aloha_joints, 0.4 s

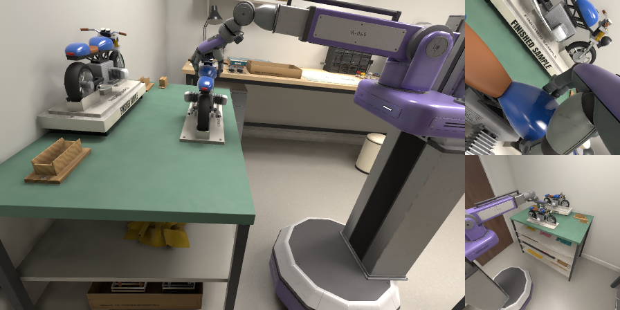R joints 11 93 71 -6 -54 -13, 699 -143 1033, -1 -25 -97, 100 -2 -1, 61, tips 15 8 122, 24 83 123, 6 85 123, -8 28 65, -16 31 56. Torso joints 703. Base. Camera 681 779 1201, -11 -87 -48, -99 6 11
[0.195, 1.623, 0.071, -0.112, -0.951, -0.225, 0.66, 0.015, 0.008, 0.122, 0.024, 0.083, 0.123, 0.006, 0.085, 0.123, -0.008, 0.028, 0.065, -0.016, 0.031, 0.056, 0.703, 0.000, 0.000, 0.000]

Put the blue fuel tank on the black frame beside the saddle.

[0.194, 1.620, 0.070, -0.112, -0.947, -0.224, 0.64, 0.015, 0.008, 0.122, 0.023, 0.084, 0.123, 0.006, 0.085, 0.123, -0.008, 0.028, 0.065, -0.016, 0.031, 0.058, 0.703, 0.000, 0.000, 0.000]
